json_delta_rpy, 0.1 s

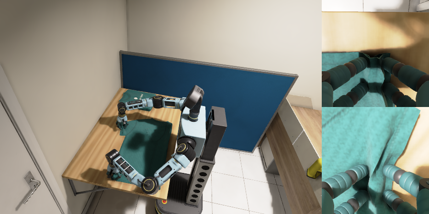R 618 -189 17, 2 1 -100, 83 56 2, 17, tips 19 -16 131, 19 17 131, -19 17 131, -19 -17 131. L 513 282 16, 0 0 -100, 100 -2 0, 17, tips 18 15 131, 19 -18 131, -19 -17 131, -19 17 131. Base. Camera 166 992 1259, 8 -78 -62, -98 -17 8

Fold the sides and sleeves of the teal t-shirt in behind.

{"right": {"position": {"x": -1.1, "y": -1.1, "z": -0.4}, "grip": 0.07, "thumb": {"thumb_x": 0.0, "thumb_y": 1.2, "thumb_z": 0.0}, "index": {"index_x": 0.0, "index_y": -1.4, "index_z": 0.0}, "middle": {"middle_x": 0.0, "middle_y": -1.4, "middle_z": 0.0}, "ring": {"ring_x": 0.0, "ring_y": 1.7, "ring_z": 0.2}}, "left": {"position": {"x": -1.2, "y": 0.0, "z": 0.1}, "grip": 0.08, "thumb": {"thumb_x": 0.0, "thumb_y": -1.5, "thumb_z": 0.0}, "index": {"index_x": 0.0, "index_y": 1.1, "index_z": -0.5}, "middle": {"middle_x": 0.0, "middle_y": 1.1, "middle_z": -0.4}, "ring": {"ring_x": 0.0, "ring_y": -1.3, "ring_z": 0.0}}}
